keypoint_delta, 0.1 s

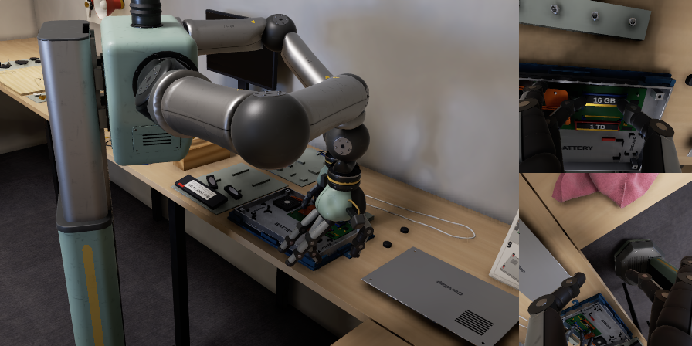R 163 573 875, 0 100 -1, -96 0 -27, 59, tips 0 -39 145, 23 102 129, 0 38 146, -23 103 129. L 218 712 1275, 3 100 -2, 67 -4 -74, 44, tips 0 26 144, 23 -87 140, 0 -36 146, -23 -87 140. Base. Camera 1532, 1 42 91, 100 -2 0

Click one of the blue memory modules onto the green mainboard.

R501500500504500502495500499t500500500i500500500m500500500r500500500 L499499501490501512511500489t500497500i500499500m500509500r500500500
